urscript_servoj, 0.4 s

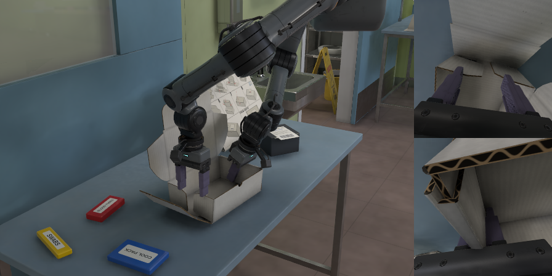R joints 19 2 -88 74 24 -85 96, 309 54 873, 34 -22 -91, 55 83 1, 14. L joints 61 45 -99 91 -60 -21 11, 415 271 940, 0 1 -100, 86 -51 -1, 67. Torso joints 658. Base. Camera 252 1482 1574, 9 -92 -37, -100 -9 -2
servoj([0.3287, 0.0329, -1.5348, 1.2940, 0.4117, -1.4765, 1.6784]) # right
rq_move(217) # right
servoj([1.0567, 0.7909, -1.7309, 1.5809, -1.0409, -0.3637, 0.1873]) # left
rq_move(73) # left
set_torso([0.658])
set_base([0.000, 0.000, 0.0000])

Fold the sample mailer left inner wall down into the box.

servoj([0.3388, 0.0165, -1.5891, 1.2423, 0.4270, -1.4615, 1.7045]) # right
rq_move(171) # right
servoj([1.0553, 0.7949, -1.7310, 1.5877, -1.0368, -0.3660, 0.1877]) # left
rq_move(72) # left
set_torso([0.657])
